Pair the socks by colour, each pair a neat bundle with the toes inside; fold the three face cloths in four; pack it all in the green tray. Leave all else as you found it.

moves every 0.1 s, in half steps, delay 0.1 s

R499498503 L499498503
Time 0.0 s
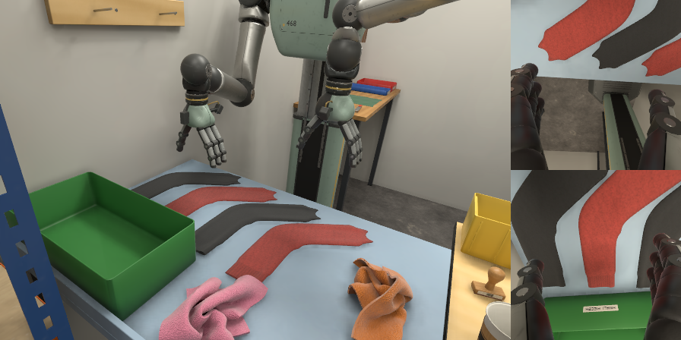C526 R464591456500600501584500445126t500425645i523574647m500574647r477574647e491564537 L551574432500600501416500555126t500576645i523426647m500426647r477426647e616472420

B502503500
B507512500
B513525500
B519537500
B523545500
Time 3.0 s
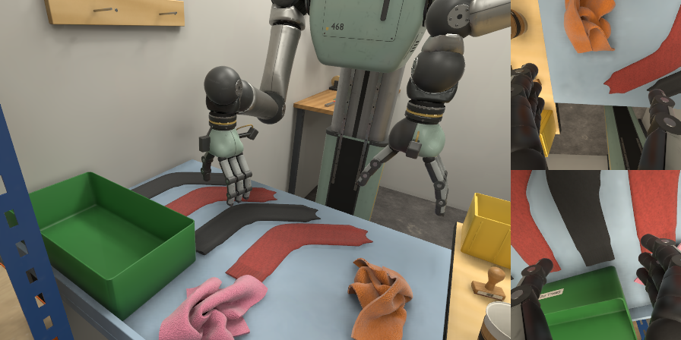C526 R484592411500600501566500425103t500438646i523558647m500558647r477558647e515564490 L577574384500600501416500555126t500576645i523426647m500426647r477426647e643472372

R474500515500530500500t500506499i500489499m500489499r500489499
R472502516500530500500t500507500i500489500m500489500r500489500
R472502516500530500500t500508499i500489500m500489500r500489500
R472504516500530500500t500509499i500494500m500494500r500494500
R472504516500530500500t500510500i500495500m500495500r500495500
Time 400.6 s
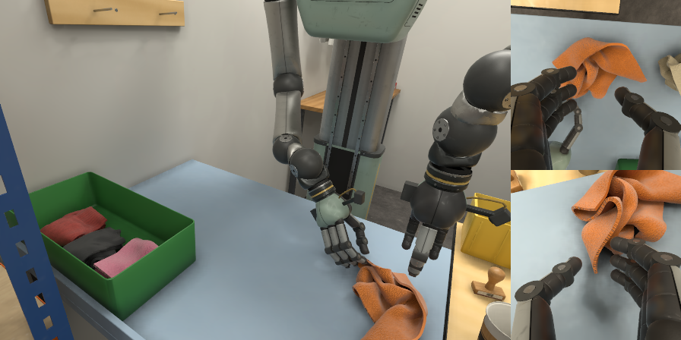C526 R564618386552571452433500426033t500474644i523525646m500525647r477525646e529549497 L577592356500600500445500417046t500532645i523469647m500469647r477469647e641482352

Rt500501500i500498500m500497500r500498500
Rt500501500m500499500r500500501
Rt500505499i500496499m500497499r500497499
Rt500500501i500499500m500499500r500499500
Rt500503500i500498500m500498500r500498500
Rt500498502i500501501m500501501r500501501
Rt500501500i500499500m500500501r500500501
Rt500506498i500497499m500497499r500497499
Rt500502500i500497500m500497500r500497500
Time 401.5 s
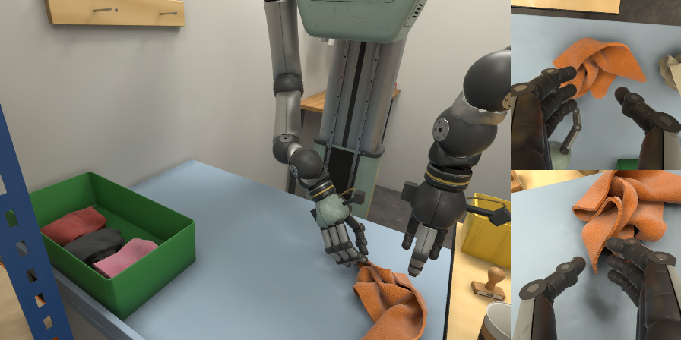C526 R564618386552571452433500426024t500478644i523521646m500520646r477521646e529549497 L577592356500600500445500417046t500532645i523469647m500469647r477469647e641482352

Rt500502500i500499500m500498500
Rt500506498i500497499m500496499r500496499
Rt500500501i500499500m500499500r500499500
Rt500502500i500498500m500498500r500498500
Rt500497502i500501501m500501501r500500501
Rt500501501i500498501m500498501r500497501
Rt500502500i500499500m500499500r500499500
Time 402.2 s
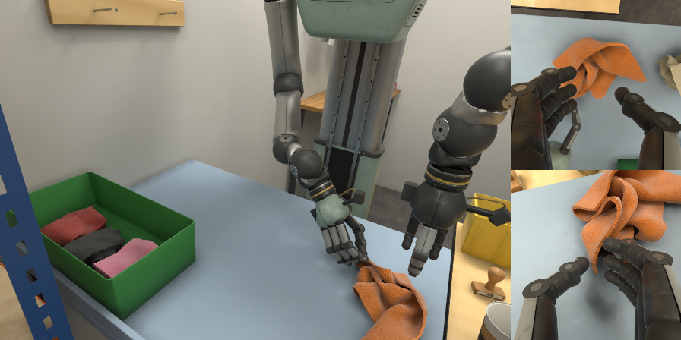C526 R564618386552571452433500426017t500482644i523518646m500517647r477517647e529549497 L577592356500600500445500417046t500532645i523469647m500469647r477469647e641482352

Rt500509497i500496499m500495498r500495498
Rt500501500i500498500m500498500r500498500
Rt500502500i500499500m500498500r500498500
Rt500504498i500497499m500497499r500497499
Rt500500501i500498500m500499500r500499500
Rt500499501i500501500
Rt500503500i500499500m500498500r500498500
Rt500499501i500500501m500500501r500500501
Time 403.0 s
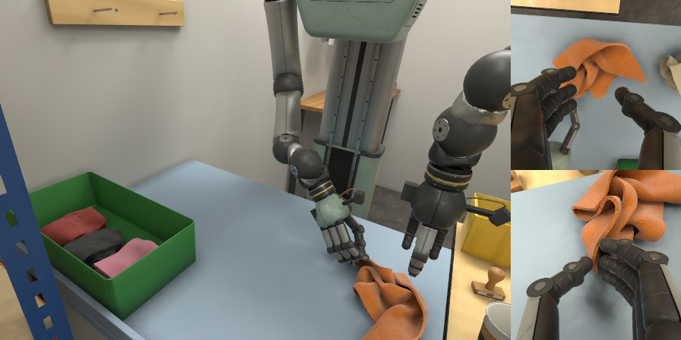C526 R564618386552571452433500426009t500486644i523514646m500513646r477513646e529549497 L577592356500600500445500417046t500532645i523469647m500469647r477469647e641482352

Rt500499501m500501501
Rt500504499i500498500m500498500r500498500
Rt500511496i500494498m500494498r500494498
Rt500513494i500493497m500492497r500492497
Rt500499501i500498500m500499500r500499500
Rt500498503i500498501m500498501r500498501
Rt500498503i500499502
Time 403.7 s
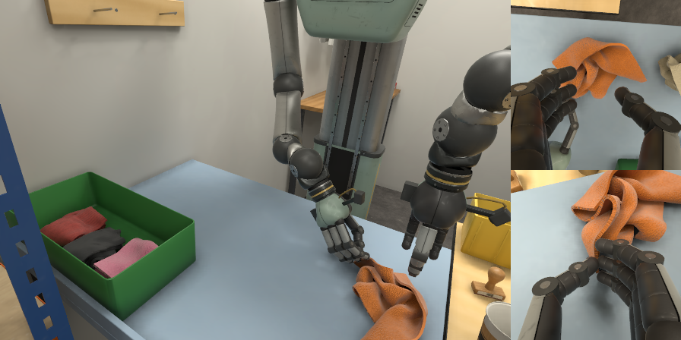C526 R564618386552571452433500426000t500495641i523509645m500509645r477507645e529549497 L577592356500600500445500417046t500532645i523469647m500469647r477469647e641482352

Rt500501502i500497501m500496501r500497501
Rt500503501i500496500m500495500r500496500
Rt500504500i500495500m500494500r500496500
Rt500505500i500495500m500493499r500495500
Rt500506499i500495500m500493499r500496500
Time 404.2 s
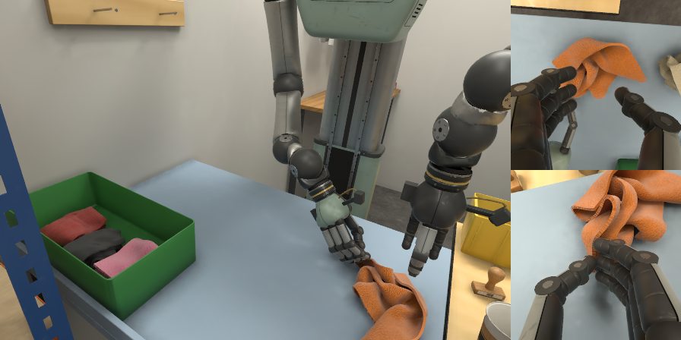C526 R564618386552571452433500426000t500492645i523506646m500507648r477505646e529549497 L577592356500600500445500417046t500532645i523469647m500469647r477469647e641482352

Rt500505498i500499500m500494498r500499500
Rt500511495i500496498m500490496r500496498
Rt500517491i500493497m500486494r500493497
Rt500518490i500492496m500485493r500492496
hold
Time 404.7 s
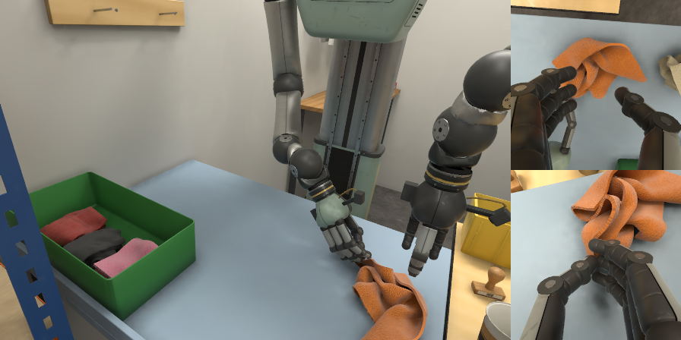C526 R564618386552571452433500426000t500495645i523500645m500507649r477499645e529549497 L577592356500600500445500417046t500532645i523469647m500469647r477469647e641482352

hold
Ri500499500r500499500
Rt500514492
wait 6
Re488502495
Re466506497
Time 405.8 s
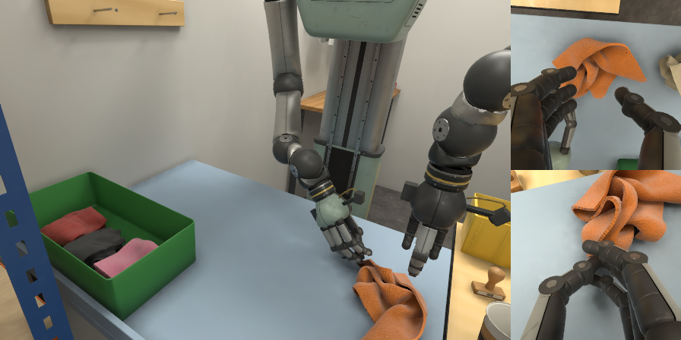C526 R564618386552571452433500426000t500498644i523494643m500509649r477493643e529549497 L577592356500600500445500417046t500532645i523469647m500469647r477469647e641482352

Re449508496
Re445508493
R500498504t500513493i500501500m500484493r500501500e451506492
R500494504503502501500t500504496i500509502m500493495r500509502e475502496
R502488503505504504500t500487500i500517503m500509499r500517503e496500500
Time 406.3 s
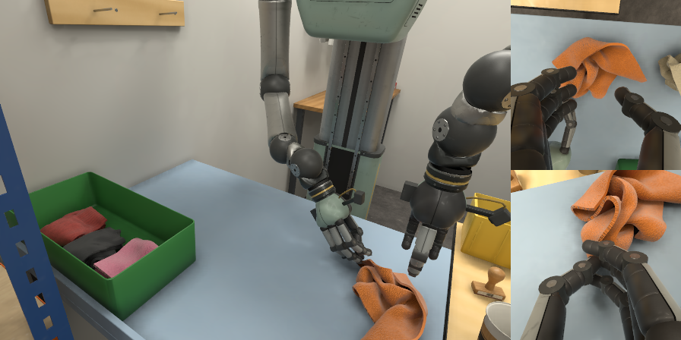C526 R564618386552571452432500426000t500498644i523494643m500509649r477493643e517551496 L577592356500600500445500417046t500532645i523469647m500469647r477469647e641483352

R502484503510506508500t500481500i500529503m500514497r500529503
R503486505511508510500t500480501m500514499
R502484503512510512500t500483501m500511499r500518501
R502488503513512513500
R502492503514512512500
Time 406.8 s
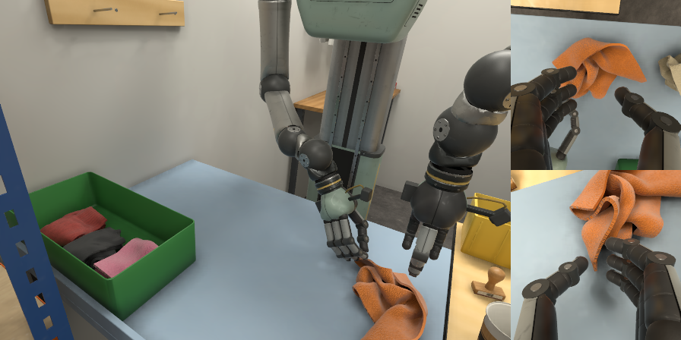C526 R564616387545577455429501430022t500482644i523520646m500521647r477519646e519551497 L577592356500600500445500417046t500532645i523469647m500469647r477469647e641483352

R504496502514510512500r500501500
R504498500515508514500
R504502500515508514500
R504502500514510512500
R506504499514510512500
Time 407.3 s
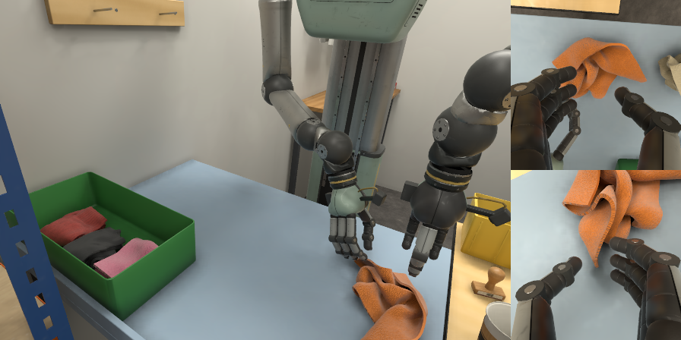C526 R565615387529589464422501438033t500474645i523525646m500525647r477525647e520550492 L577592356500600500445500417046t500532645i523469647m500469647r477469647e641483352

R506508499513506511500
R506510499511504507500
R504514500508504505500
R503518501505504504500
R503518501504502502500
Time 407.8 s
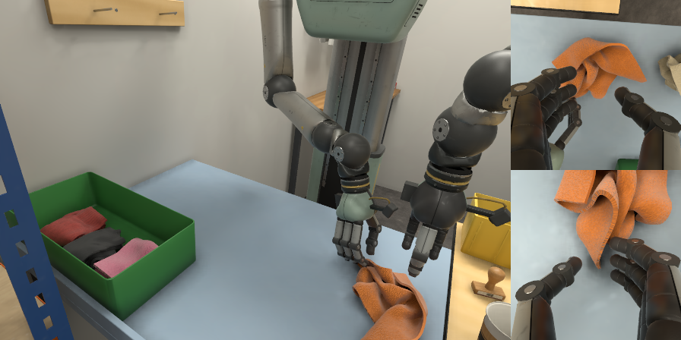C526 R567618386520594473418501443034t500474645i523525646m500525647r477525647e521550485 L577592355500600500445500417046t500532645i523469647m500469647r477469647e641483352

R503514501502500503500
R502506499501500502500
hold
R499498503
hold
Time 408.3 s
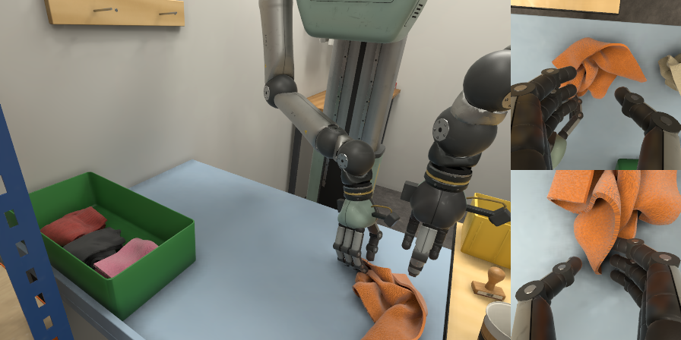C526 R567621385518595475417500444034t500474645i523525646m500525647r477525647e522549482 L577592356500600500445500417046t500532645i523469647m500469647r477469647e641483352

hold
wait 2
R500498500t500504500i500498500m500498500r500498500
R499498498t500501500i500499500m500499500r500499500
Rt500504500i500496500m500495500r500495500
R500498500t500504500i500496500m500495500r500495500
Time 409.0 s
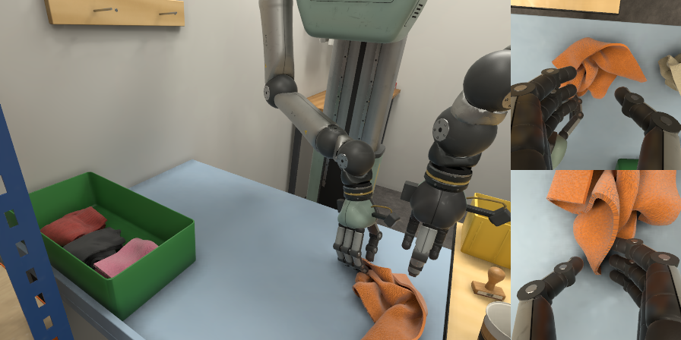C526 R567621385518595475417500444031t500475645i523523646m500524647r477524646e522549482 L577592356500600500445500417046t500532645i523469647m500469647r477469647e641483352

R500498500t500504500i500494500m500495500r500494500
R498498501t500504500m500495500r500495500
R498498501t500504500i500496500m500495500r500495500
R498498501t500504500i500496500m500495500r500495500
Rt500504500i500496500
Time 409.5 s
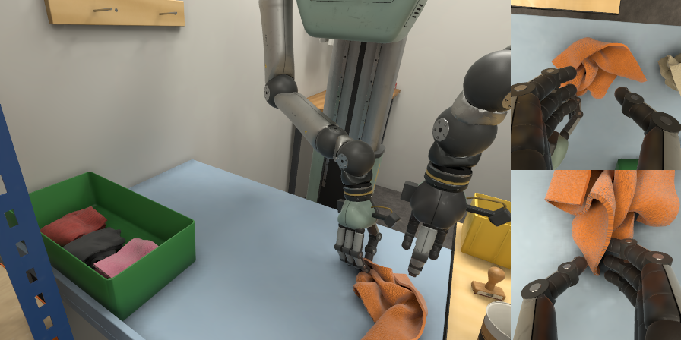C526 R567621384518595475417500444018t500481645i523517646m500517647r477516647e522549481 L577592356500600500445500417046t500532645i523469647m500469647r477469647e641483352

Rt500503499i500498499m500498499
Rt500509496i500495498m500495498r500495498
Rt500515494i500493497m500492497r500492497
Ri500493498
hold
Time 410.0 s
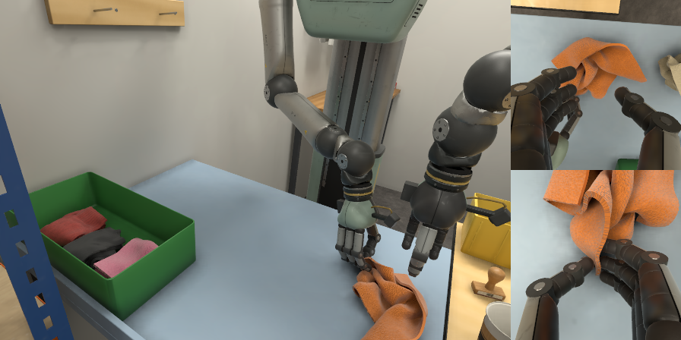C526 R567621384518595475417500444002t500491641i523511644m500510645r477509645e522549481 L577592356500600500445500417046t500532645i523469647m500469647r477469647e641483352

R498498501t500507498i500496500m500495499r500497500
Rm500494499r500498500
R497498502t500507498r500498500
Rt500507497i500497499m500492498r500497499
Rm500491497
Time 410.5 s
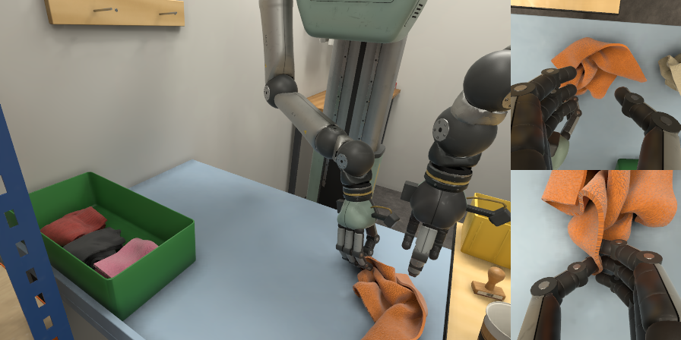C526 R567621384518595475417500444000t500494642i523507644m500511646r477505644e522549481 L577592356500600500445500417046t500532645i523469647m500469647r477469647e641483352

Rt500508496i500497499
Rr500498500
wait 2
Ri500498500
hold
Rm500490497
hold
Ri500498499
Rt500509496r500499500
hold
R495494508497498499500
R490488511495494499500
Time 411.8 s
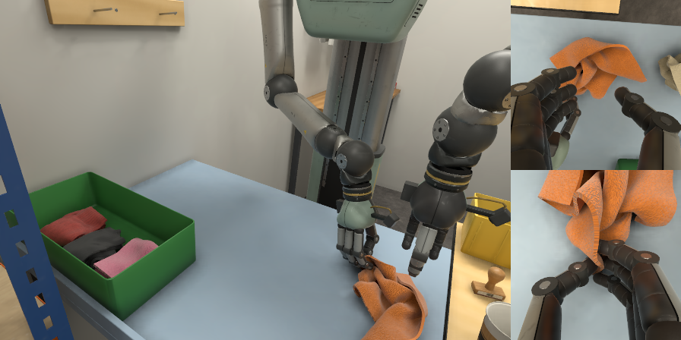C526 R566621384518595474418500443000t500494642i523504644m500511646r477502644e522549481 L577592355500600500445500417046t500532645i523469647m500469647r477469647e641483352

R484482516492492495500
R479480519490490494500
R473482525488488495500
R473482525488486495500i500498500m500489497e483504542
R471484526490488494500r500499500e485502541
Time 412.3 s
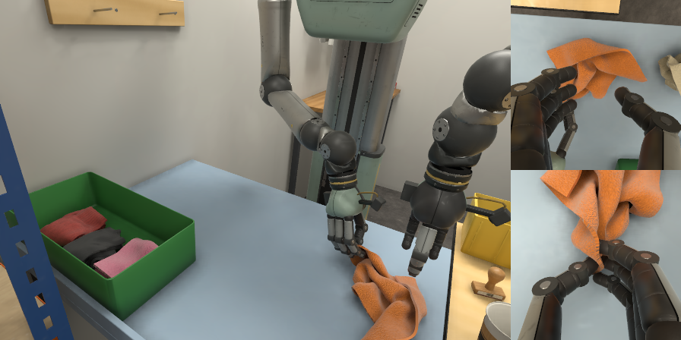C526 R561616389524592468423498436000t500494642i523504644m500511647r477502644e519550490 L577591356500600500445500417046t500532645i523469647m500469647r477469647e641483352

R471488526491490496500t500509496
R471490526489490497500i500498499m500489496
R470490527489490497500t500510496r500498499
R468490528491490496500i500498499
R470492527492488498500
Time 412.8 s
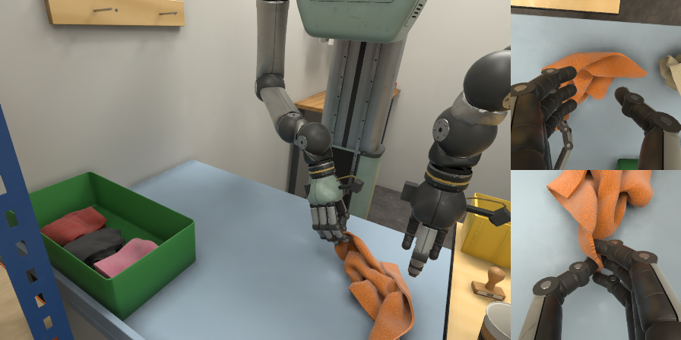C526 R553613395530588462430494429000t500495642i523502644m500511647r477501644e515550502 L577592356500600500445500417046t500532645i523469647m500469647r477469647e641483352

R468494528490488499500m500488495
R468494528489490497500t500510495i500498499
R468496528491490496500
R471496526492492498500
R477498520495494499500i500499500
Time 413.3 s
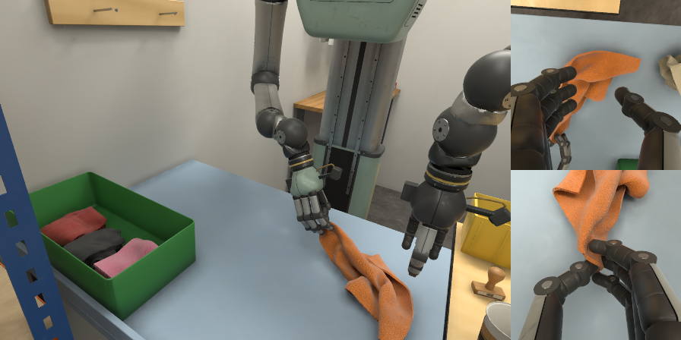C526 R545612402536583458437489423000t500495642i523501643m500511647r477500643e511549511 L577592356500600500445500417046t500532645i523469647m500469647r477469647e641483352

R482498517495494499500
R489498509
Rm500487495
hold
Rr500498500
L500498504t500501500i500499500m500499500r500499500
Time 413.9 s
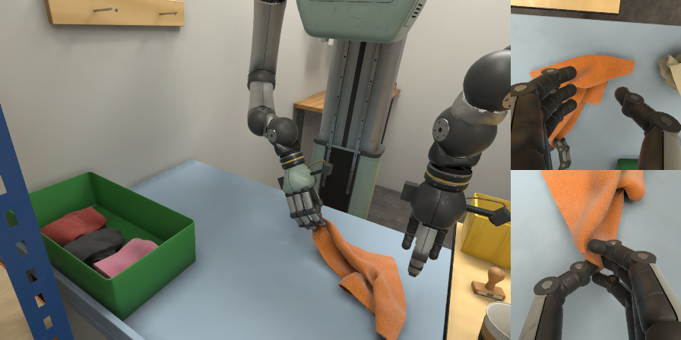C526 R542612405538582457439487422000t500495642i523501644m500511648r477500643e508549514 L577592355500600500445500417046t500532645i523469647m500469647r477469647e641483352

L502500515500504500500
L504502526500508500500
L505508539502514499500
L508512549502516499500
L509516555501520497500
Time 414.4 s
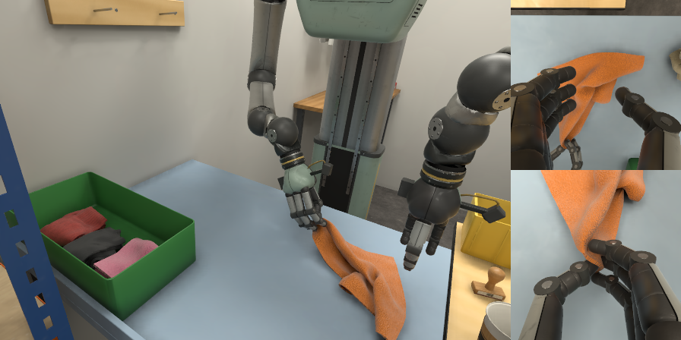C526 R542612405538582457439487422000t500495642i523501644m500511648r477499644e508549514 L578593361501600501439501421047t500533645i523468647m500468647r477468647e641483352

L509518555501520497500
L507522554502520499500
L508526553502520499500
L506528550502520499500
L505528548502518499500
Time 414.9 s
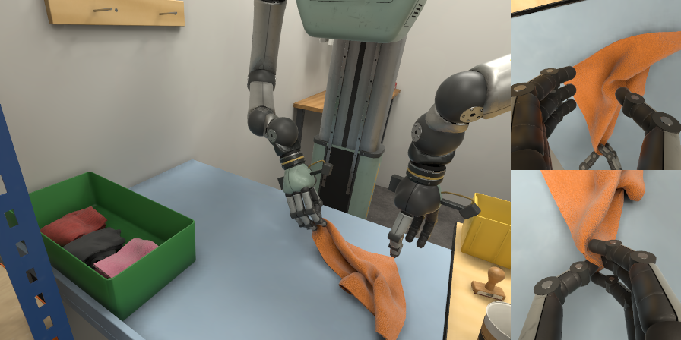C526 R542612405538582457439487422000t500495642i523501644m500511648r477499644e508549514 L581599374502600502426503433047t500533645i523468647m500468647r477468647e639488353

L506534550500514500500
L506538550500512500500
L505542544499512498500e477530504
L504546537499512498500e477528504
L504546526500510500500e485526506
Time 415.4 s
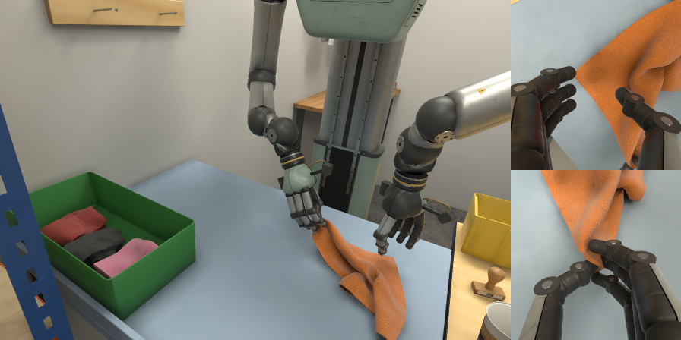C526 R542612405538582457439487422000t500495642i523501644m500511648r477499644e508549514 L582610387504600502417504445047t500533645i523468647m500468647r477468647e635496354

L504542514500506500500
L504536507
L502526503
L501514502
hold
